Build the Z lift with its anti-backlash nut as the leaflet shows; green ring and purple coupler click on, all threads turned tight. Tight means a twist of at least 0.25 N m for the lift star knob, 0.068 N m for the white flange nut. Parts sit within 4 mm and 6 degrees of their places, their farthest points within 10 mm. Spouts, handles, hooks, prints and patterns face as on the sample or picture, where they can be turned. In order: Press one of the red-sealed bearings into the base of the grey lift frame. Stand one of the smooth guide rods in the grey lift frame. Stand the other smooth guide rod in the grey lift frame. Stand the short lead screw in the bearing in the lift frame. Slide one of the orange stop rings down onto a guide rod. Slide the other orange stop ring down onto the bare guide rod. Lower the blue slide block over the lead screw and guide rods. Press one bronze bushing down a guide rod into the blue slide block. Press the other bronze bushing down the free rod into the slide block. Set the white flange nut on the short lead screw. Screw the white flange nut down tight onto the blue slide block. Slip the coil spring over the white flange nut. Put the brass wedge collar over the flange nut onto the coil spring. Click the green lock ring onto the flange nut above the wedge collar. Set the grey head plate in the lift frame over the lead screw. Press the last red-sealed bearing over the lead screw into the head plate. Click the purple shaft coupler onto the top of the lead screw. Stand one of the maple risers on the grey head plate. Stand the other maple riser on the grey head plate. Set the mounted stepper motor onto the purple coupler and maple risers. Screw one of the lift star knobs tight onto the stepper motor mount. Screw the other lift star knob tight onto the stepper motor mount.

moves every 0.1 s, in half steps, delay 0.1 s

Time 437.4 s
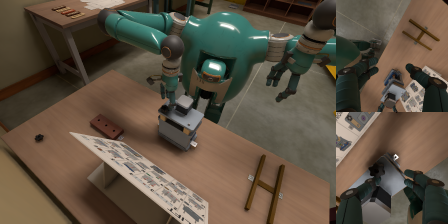C549 R510624368500600500472500596052t500466645i512535647m488535647e451567416 L600589356500600500487500401059t500539645i512462646m488462646e670556358

R459500487
R460500502
R468500516t500503500
R474500527t500505500e483492534
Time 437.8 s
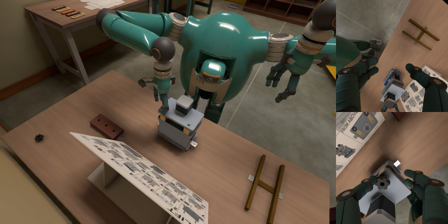C549 R501624366500600500473500596060t500458646i512535647m488535647e449568420 L600589355500600500487500401059t500539645i512462646m488462646e670556358

R478500538t500507500
R484500549t500509499
R507502553t500509499
R530500546t500505499
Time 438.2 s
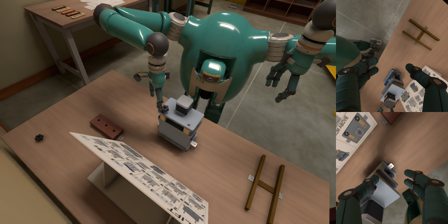C549 R499624375500600500473500596052t500465645i512535647m488535647e445566428 L600589355500600500487500401059t500539645i512462646m488462646e670555358

R547500519t500499500
R553500489
R537500467
R514500457
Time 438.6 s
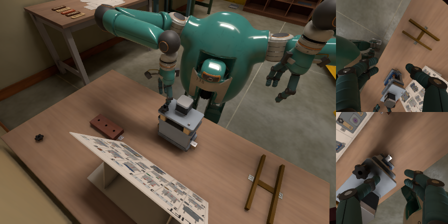C549 R509623375500600500473500596053t500465645i512535647m488535647e449566420 L600589355500600500487500401059t500539645i512462646m488462646e670555358

R499500458
R493500464
R482500468t500496501
R466500472
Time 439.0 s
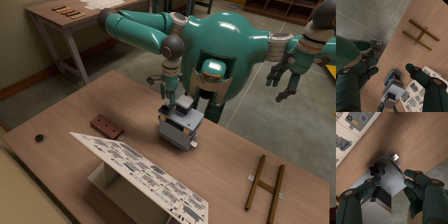C549 R510623368500600500472500596052t500466645i512535647m488535647e452567416 L600589355500600500487500401059t500539645i512462646m488462646e670555358

R459500487
R462500501
R476500505
Rt500505500
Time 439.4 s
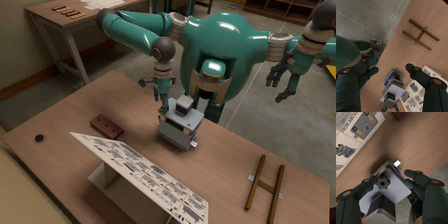C549 R502623365500600500473500596059t500459646i512535647m488535647e450568419 L600589355500600500487500401059t500539645i512462646m488462646e670555358

Rt500506499
Rt500507499
R496500506t500507499
R489500517t500507499
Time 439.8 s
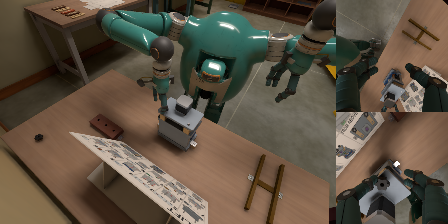C549 R502624365500600500473500596057t500461646i512535647m488535647e450568419 L600589355500600500487500401059t500539645i512462646m488462646e670555358

R483500528t500508499e487492528
R480500539t500509499e482490537
R486500550t500510499
R506502551
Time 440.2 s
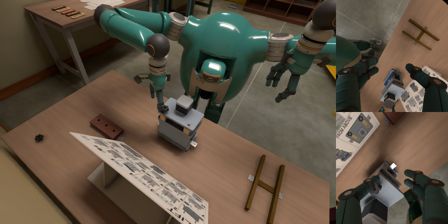C549 R498624373500600500474500596050t500467645i512535647m488535647e446566426 L600589355500600500487500401059t500539645i512462646m488462646e670556357

R529498543t500499500
R547500519t500496501
R554500491t500495501
R537500467
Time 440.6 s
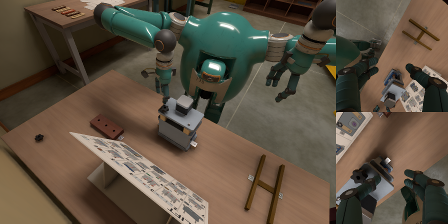C549 R507623377500600500473500596052t500466645i512535647m488535647e448566423 L600589355500600500487500401059t500539645i512462646m488462646e670556358

R514500457
R500500460
R492500462
R481500466t500497500
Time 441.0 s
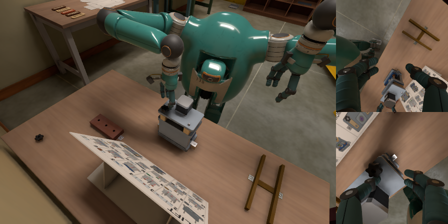C549 R510624369500600500472500596051t500466645i512535647m488535647e452567416 L600589355500600500487500401059t500539645i512462646m488462646e670556358

R468500471t500496500
R462500489
R461500504
R468500516t500503500
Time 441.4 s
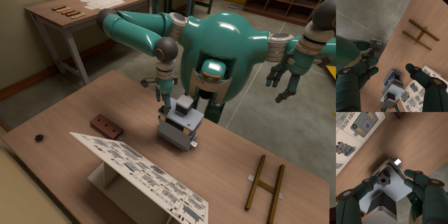C549 R504624365500600500473500596058t500459646i512535647m488535647e451567417 L600589355500600500487500401059t500539645i512462646m488462646e670556358

R474500527t500506500
R478500538t500508499e482490539
R484502549t500510499
R507500553t500509499
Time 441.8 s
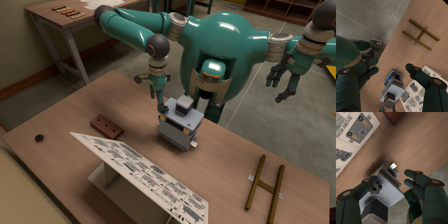C549 R498623372500600500474500596054t500463645i512535647m488535647e446566426 L600589355500600500487500401059t500539645i512462646m488462646e670555358

R530502546
R547500519t500499500
R553500489
R537500467t500497501
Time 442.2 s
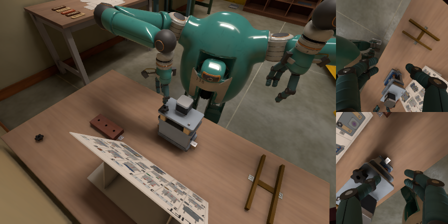C549 R506624377500600500473500596051t500466645i512535647m488535647e446566426 L600589355500600500487500401059t500539645i512462646m488462646e670555358

R514500457
R500500460t500499500
R493500464t500498500
R482500468
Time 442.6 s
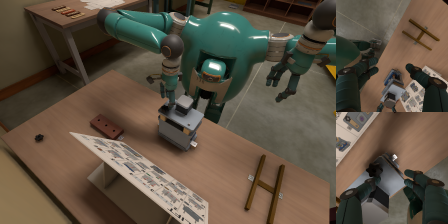C549 R510624369500600500472500596051t500467645i512535647m488535647e452567416 L600589355500600500487500401059t500539645i512462646m488462646e670555358

R467500474t500496500
R461500487
R462500501
R468500516t500504500
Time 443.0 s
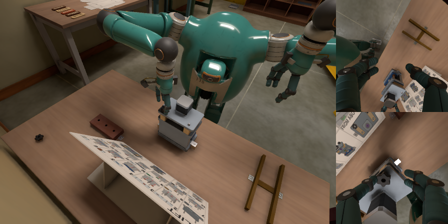C549 R504624365500600500473500596058t500460646i512535647m488535647e451567417 L600589355500600500487500401059t500539645i512462646m488462646e670555358

R474500529t500505500
R476500539t500507500
R482502549t500509499e480490544
R507500555t500509499
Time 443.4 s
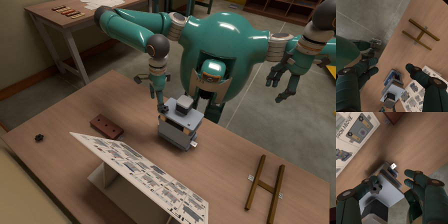C549 R498624370500600500474500596056t500461646i512535647m488535647e447567424 L600589355500600500487500401059t500539645i512462646m488462646e670555358

R532500546t500503500
R547502519t500499500
R552500489
R538498471t500498500
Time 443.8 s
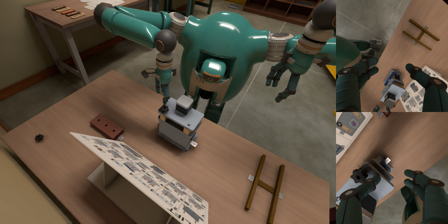C549 R507624377500600500473500596052t500465645i512535647m488535647e448566423 L600589355500600500487500401059t500539645i512462646m488462646e670555358

R518500463
R505500468
R500500477
R498500488t500499500
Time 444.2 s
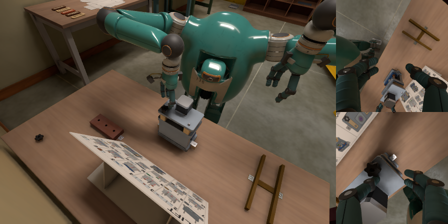C549 R510624371500600500473500596053t500465645i512535647m488535647e451566418 L600589355500600500487500401059t500539645i512462646m488462646e670555358

hold
Rt500498501
Rt500497501
hold
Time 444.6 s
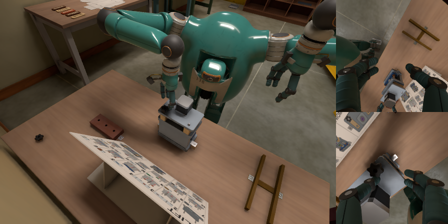C549 R510624370500600500473500596052t500465646i512535647m488535647e451566417 L600589355500600500487500401059t500539645i512462646m488462646e670555358

R495502493
R494502489
R491504488
R490504489t500498500
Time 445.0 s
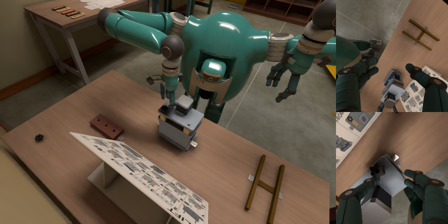C549 R510624369500600500472500596054t500464646i512535647m488535647e452567416 L600589355500600500487500401059t500539645i512462646m488462646e670555358

R490502489
R488502490
R488502492
R489500493t500502499
